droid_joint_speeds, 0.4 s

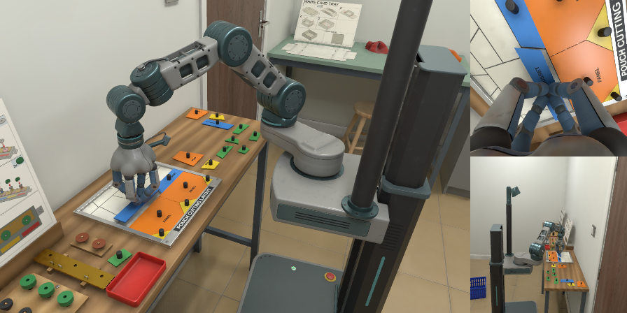R joints 33 -84 41 77 0 62 -53, 496 272 41, 0 0 -100, -23 97 0, 6, tips 0 -13 156, 12 0 157, 0 13 157, -13 0 157. Torso joints 536. Base. Camera 66 929 634, 22 -82 -53, -96 -27 3

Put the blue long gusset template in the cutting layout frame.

[0.00, -0.01, 0.00, 0.01, 0.00, -0.01, -0.01, 1.00, 0.000, 0.000, 0.000, 0.000, 0.000, 0.000, 0.000, 0.000, 0.000, 0.000, 0.000, 0.000, 0.000, 0.000, 0.000, 0.000]
